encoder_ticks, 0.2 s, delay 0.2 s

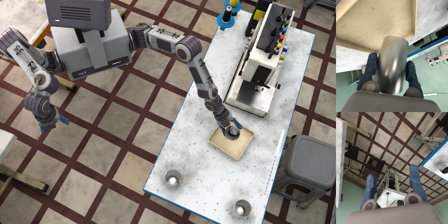R joints 170 11 22 92 62 -74 -41, 355 -234 375, 0 0 -100, 0 100 0, 72. L joints 124 27 -6 84 10 11 -46, 530 477 100, 62 38 -69, 4 86 51, 62. Torso joints 408. Camera 907 -31 1429, -39 18 -90, 37 93 2
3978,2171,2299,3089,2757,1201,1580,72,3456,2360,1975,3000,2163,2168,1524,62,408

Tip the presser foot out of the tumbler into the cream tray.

3978,2170,2298,3089,2757,1201,1580,72,3404,2377,1904,2880,2091,2057,1397,52,408
